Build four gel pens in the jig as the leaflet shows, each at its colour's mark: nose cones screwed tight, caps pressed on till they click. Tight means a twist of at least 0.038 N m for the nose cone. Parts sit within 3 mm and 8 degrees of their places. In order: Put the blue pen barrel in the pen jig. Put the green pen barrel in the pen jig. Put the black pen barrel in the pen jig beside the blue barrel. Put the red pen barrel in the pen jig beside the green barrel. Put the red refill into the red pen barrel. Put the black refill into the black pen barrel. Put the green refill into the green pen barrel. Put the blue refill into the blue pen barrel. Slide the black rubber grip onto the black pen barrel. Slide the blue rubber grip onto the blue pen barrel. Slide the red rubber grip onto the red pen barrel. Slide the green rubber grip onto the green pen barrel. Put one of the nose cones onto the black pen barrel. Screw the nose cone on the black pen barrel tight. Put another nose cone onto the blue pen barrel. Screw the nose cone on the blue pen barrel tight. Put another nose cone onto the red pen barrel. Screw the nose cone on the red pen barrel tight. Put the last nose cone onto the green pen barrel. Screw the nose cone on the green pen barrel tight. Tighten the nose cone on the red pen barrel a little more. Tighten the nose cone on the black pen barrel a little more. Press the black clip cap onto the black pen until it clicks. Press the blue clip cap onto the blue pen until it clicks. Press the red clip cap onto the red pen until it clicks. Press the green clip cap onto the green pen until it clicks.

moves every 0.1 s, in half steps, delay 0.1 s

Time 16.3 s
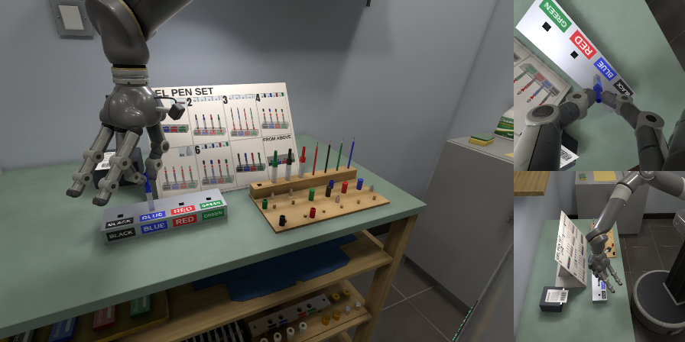C527 R443563369498600494461494408006t500483677i530623658m500512678r470623658e529451344

R500488500t500497500i500501500m500503500r500500501
R502478501t500496499m500505500e510492499
R508468502r500501500
R518464508
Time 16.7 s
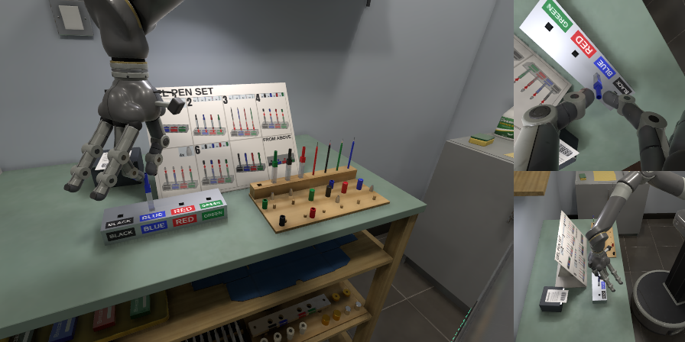C527 R443560369498600494461494408013t500480676i530624657m500516678r470624658e530450344

R541466520i500501499m500502500
R565476531
R582484538
R590488540e565484502
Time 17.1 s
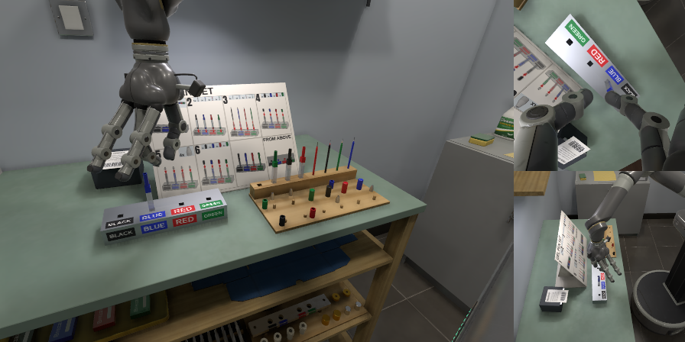C527 R454553374497600495462494408016t500479676i530623658m500518678r470624657e537444343

R590490543i500502498e566488500
R590494543t500501500e563490498
R590496543e559492496
R589496542e556494494
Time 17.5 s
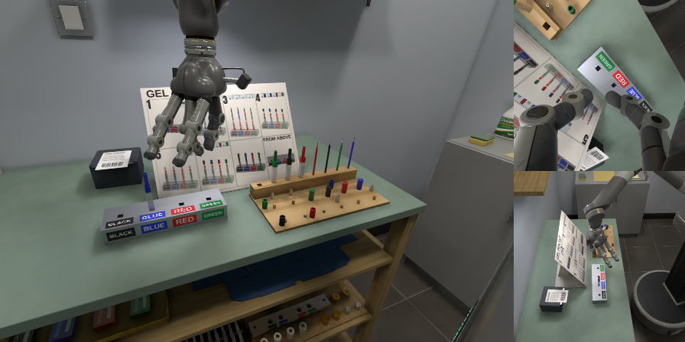C527 R474551384497600495462494408016t500479676i530623659m500518678r470624657e552441343

R589498542e554496493
R590500543e551498494
R590504543e549502495
R589506542e547504494
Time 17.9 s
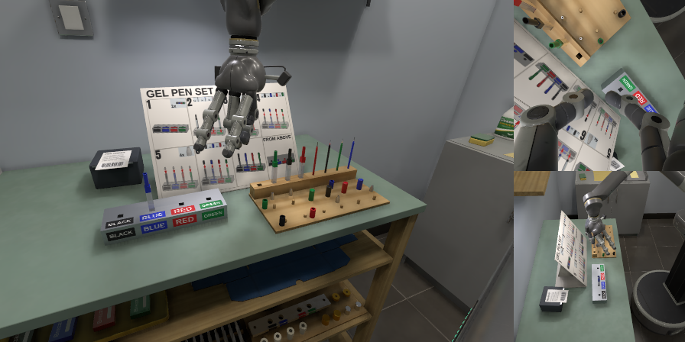C527 R491551392497600494462494408016t500480676i530623659m500518678r470624657e565440342

R582510538e541508495
R573512533i500503497e533510498
R549514523e521510500
R525514512
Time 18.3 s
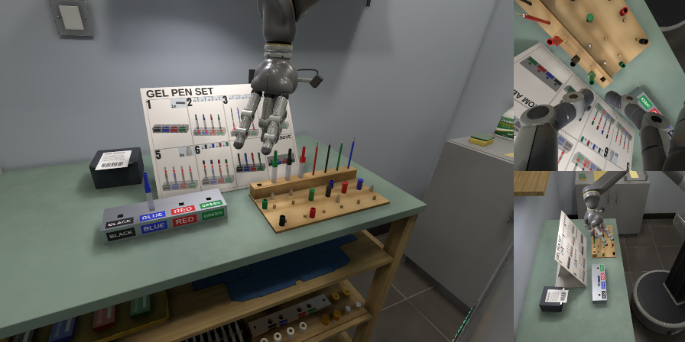C527 R511553401497600494462494408016t500480676i530623659m500518678r470624657e574442341

R509510505
hold
hold
hold
R499506497
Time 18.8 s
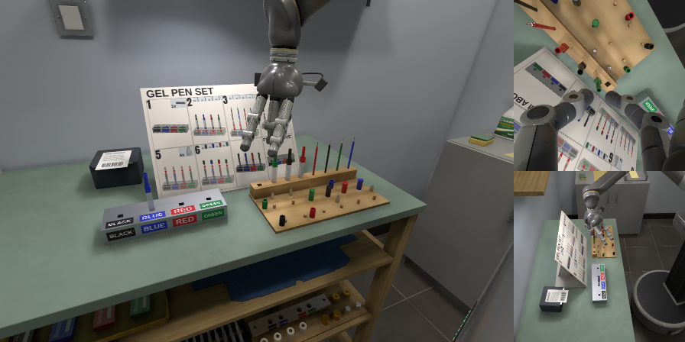C527 R513555402498600494461494408016t500480676i530622659m500518678r470624657e575443341

R499512497
R499520497
R499524497
R501524498
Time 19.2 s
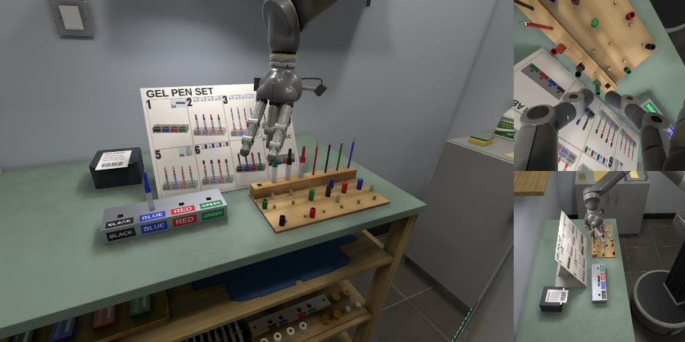C527 R513558402498600494462494408016t500480676i530622659m500518678r470624657e575444342

R500520500
R500516500
R500512500
hold
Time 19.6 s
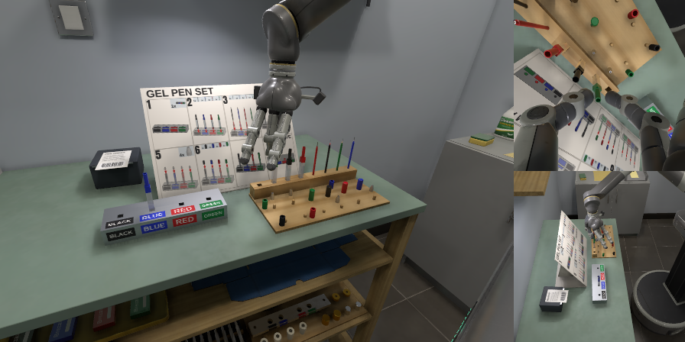C527 R513563402498600494461494408016t500480676i530622659m500518678r470624657e575446343

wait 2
R500500500t500506500m500488497
hold
Rm500490498
Rt500504500m500492499
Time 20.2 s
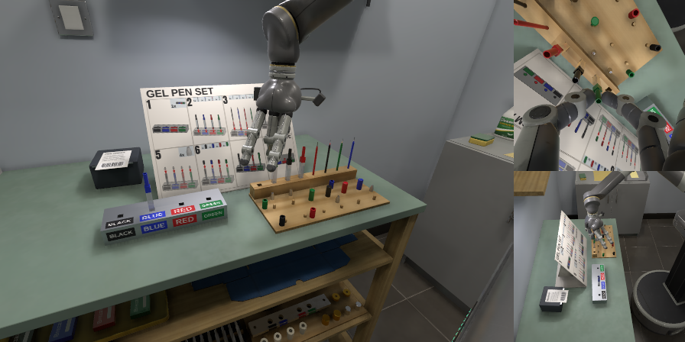C527 R513563402498600494461494408005t500483676i530622659m500511676r470624657e575447343

Rt500506499m500488497
Rt500508498m500486495
Rt500511497m500484493
Rt500513495m500484492
Rt500514494
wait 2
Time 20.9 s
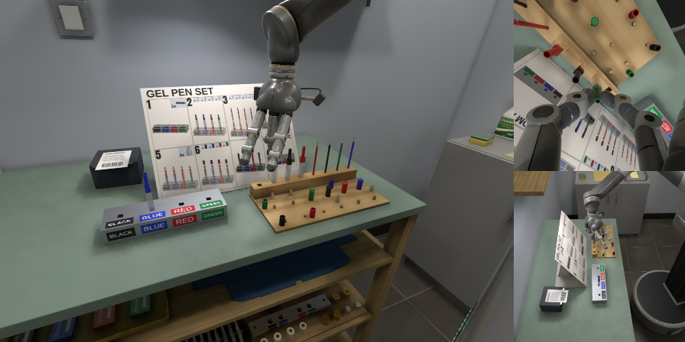C527 R513563402498600494461494408003t500484677i530622659m500509677r470624657e575447343

R500490500
R500476500
R500462500
R498456499
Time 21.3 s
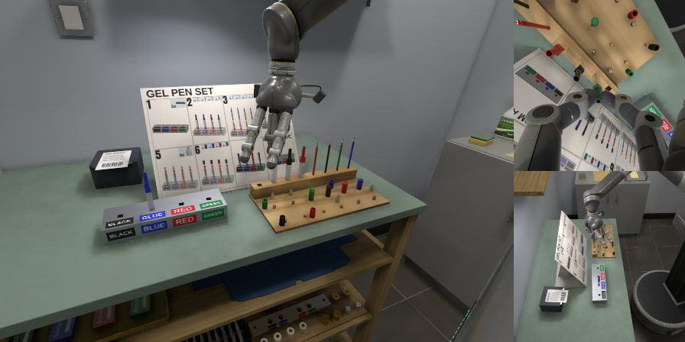C527 R513560402498600494461494408003t500484677i530622659m500510677r470624657e575445342

R490456497e501480489
R478462490e495484493
R455476482e478488499
R428486474e461492504
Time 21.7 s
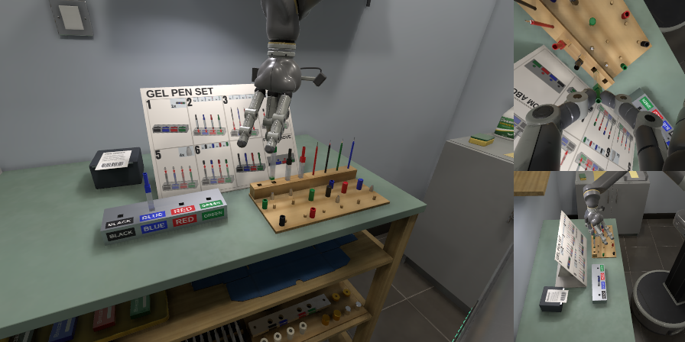C527 R511551401497600495461494408003t500484677i530622659m500510677r470624657e575440340

R413494468e452498508
R409500466e449502510
R410504464e448506512
R412508465e447508509
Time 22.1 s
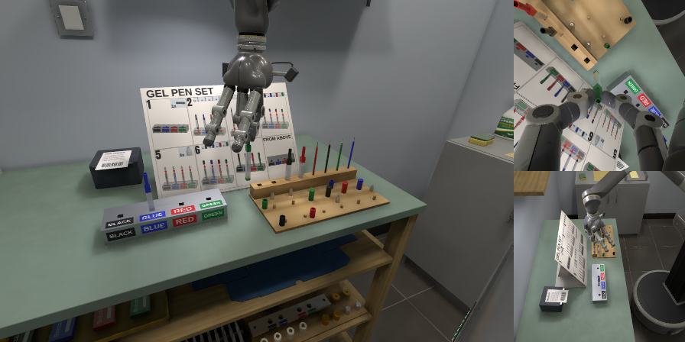C527 R493549394498600494461494408003t500484677i530622659m500510677r470624657e565440342

R417508468e448510508
R426506473e455510507
R449506481e468508505
R470504488e480506503
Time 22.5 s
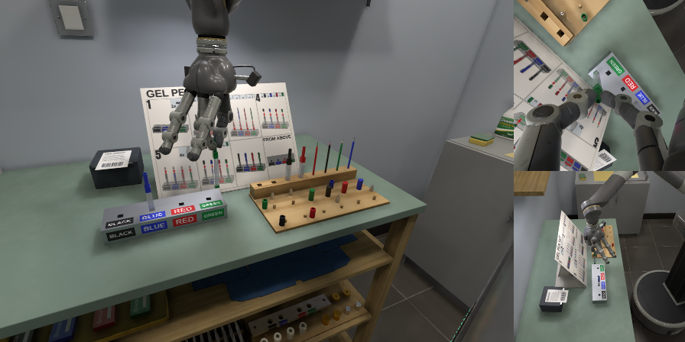C527 R475551387498600494461494408003t500484677i530622659m500510677r470624657e553442343

R487502495e493504501
hold
hold
hold
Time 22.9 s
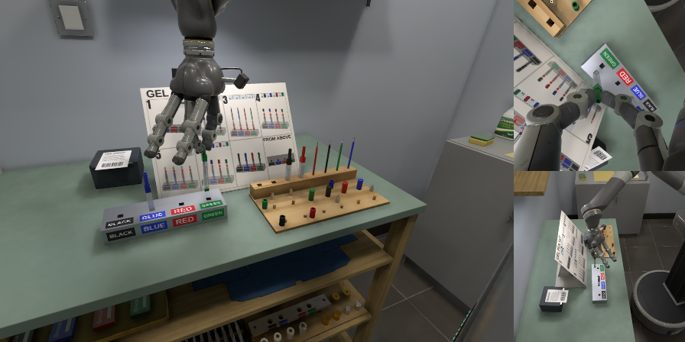C527 R471552385498600494461494408003t500484677i530622659m500510677r470625657e550443344

R503500495
R505500487
R508502482
R509506480
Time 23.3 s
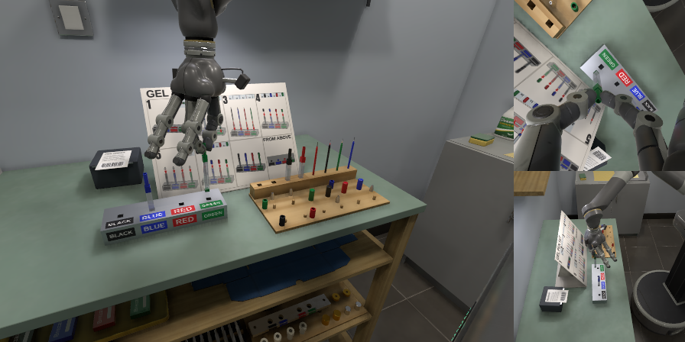C527 R471552384498600494461494408003t500484677i530622659m500510677r470625657e551442343

R506508485
R502510492
R501510498
R501510498
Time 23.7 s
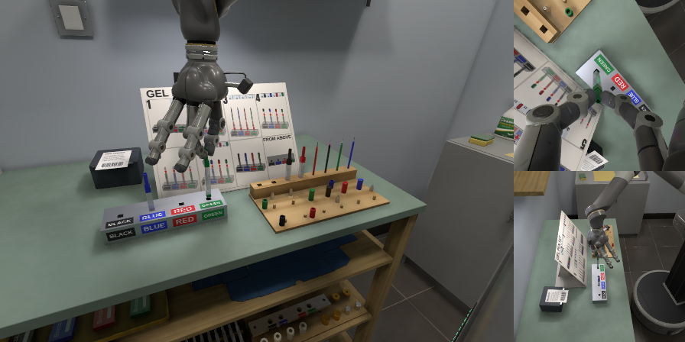C527 R472554381498600495461494408003t500484677i530622659m500510677r470625657e552441343

R501508498
R500508500
hold
hold
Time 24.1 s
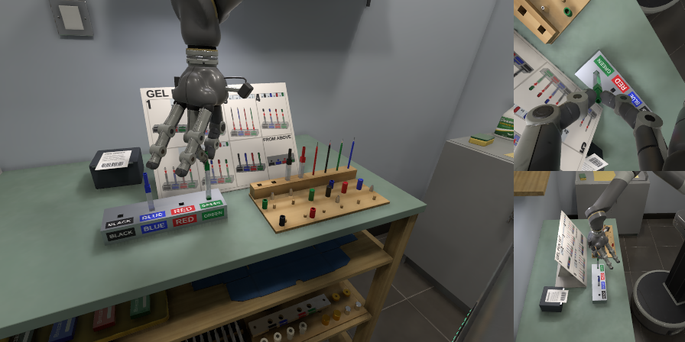C527 R473556381498600494461494408003t500484677i530622659m500510677r470625657e552442343

hold
R501506498
R501514498
R500524500
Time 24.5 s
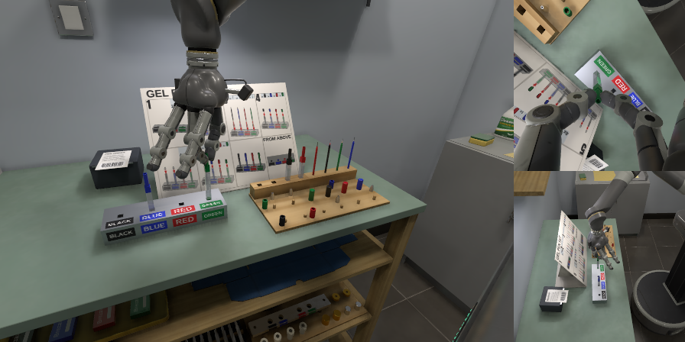C527 R473557381498600494461494408003t500484677i530622659m500510677r470625657e552442344

R498528499
R498524499
R501518498
hold
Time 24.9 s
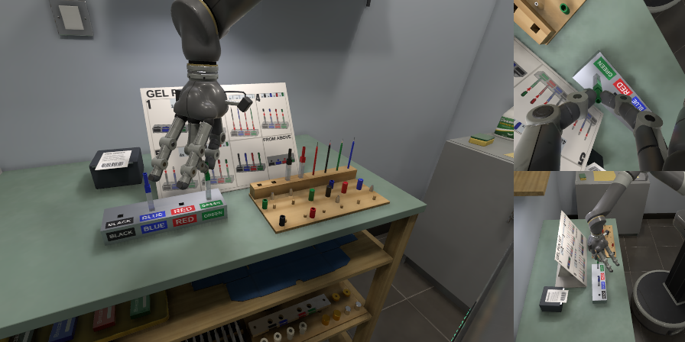C527 R472562381498600494461494408003t500484677i530622659m500510677r470625657e551445345

R500502500
Re504504502
R500500500
hold
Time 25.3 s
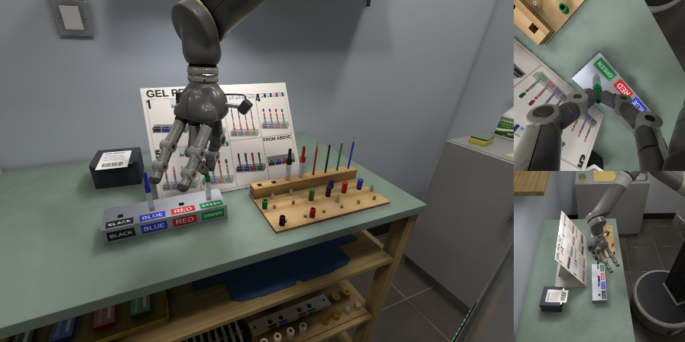C527 R472563380498600494461494408003t500484677i530622659m500510677r470625657e551446345

Rt500501499i500501499m500497498
Rt500501500m500499500
Rt500499500i500501500m500501500
Rt500499500i500501499m500501500
R500498500t500497500m500502500
R500488500t500496500m500503500
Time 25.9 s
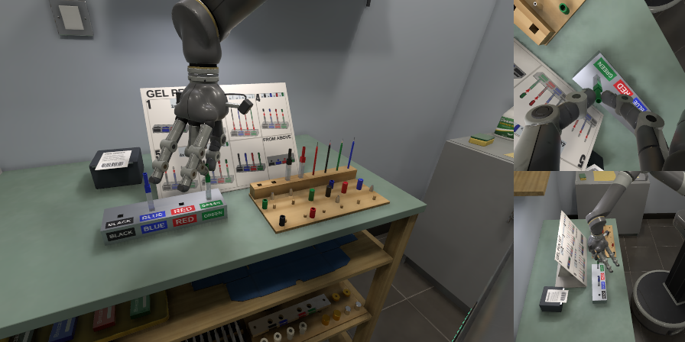C527 R473563381498600494461494408007t500483677i530622660m500512678r470625657e552446346

R502476501t500496499i500501499m500506500
R508466502t500498499i500502498m500505500
R518462508
R542466523
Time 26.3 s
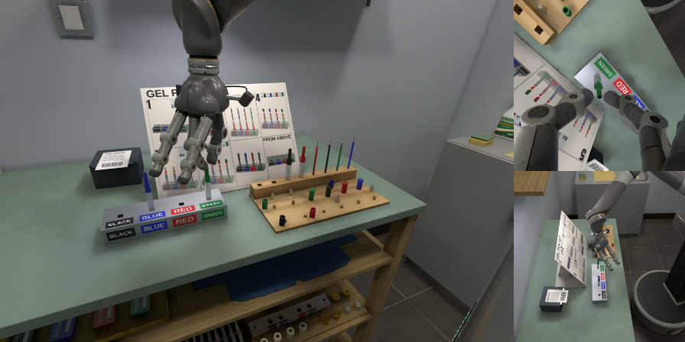C527 R473558381498600495462494408015t500479676i530623658m500517678r470625657e553443344

R567474535i500501499e546486491
R582482541e555492492
R588488544e555494492
R589492545e550498491
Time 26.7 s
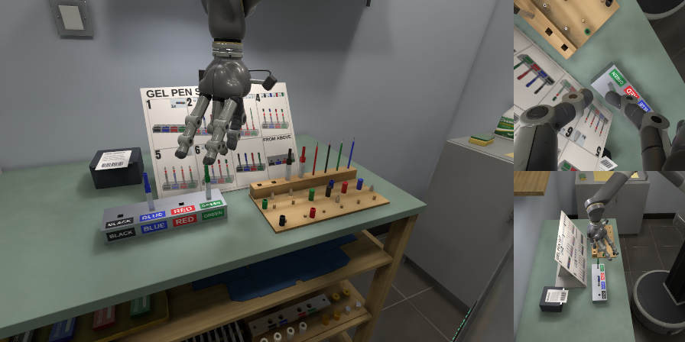C527 R487552388497600495462494408017t500479676i530624657m500518678r470625657e562440342

R589496545e548500492
R589502545e542504494
R589506545e541508495
R582510541e536512497
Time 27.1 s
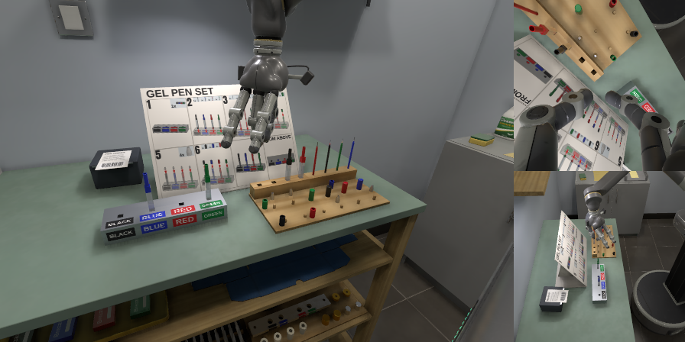C527 R506551398497600494462494408017t500479676i530625657m500518678r470625657e573440340

R572512535e530514499
R548514524
R525516514
R511510506
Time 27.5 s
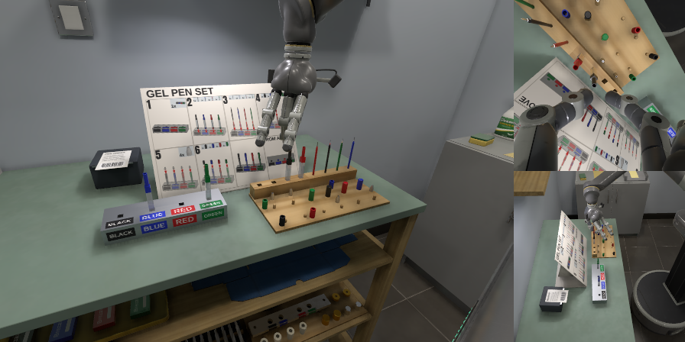C527 R522554405497600494462493408017t500479676i530625657m500518678r470625657e580443340

hold
hold
hold
R496506498
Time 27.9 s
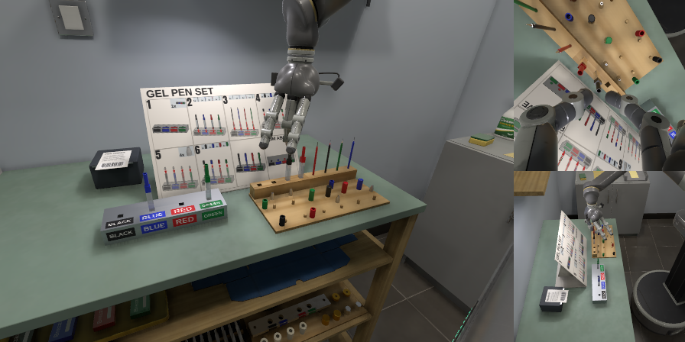C527 R523555406497600494461494408017t500479676i530625657m500518678r470625657e580443340

R496512498
R498520499
R498524499
R498524499
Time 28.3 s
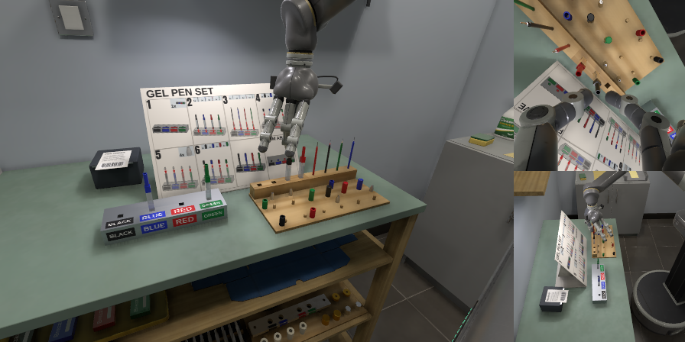C527 R523558406498600494461494408017t500479676i530625657m500518678r470625657e580445341

R498522499
R500516500
R500512500
hold
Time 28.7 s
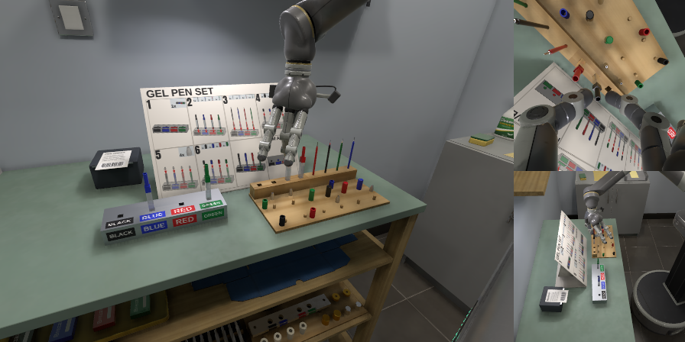C527 R522562406498600494461494408017t500479676i530625657m500518678r470625657e579447342

hold
hold
Rt500506500m500488497
hold
Rm500490498
